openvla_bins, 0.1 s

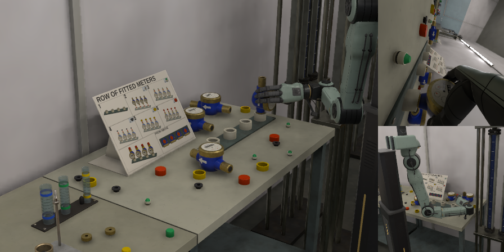R 323 -109 2581, -84 12 52, -53 -4 -85, 91, tips 19 1 148, 28 111 150, 6 112 150, -16 109 145. Base. Camera 941, 0 -93 -37

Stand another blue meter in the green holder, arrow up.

130 128 127 128 128 128 218 128 125 128 128 131 128 128 131 128 128 131 128 128 128 128
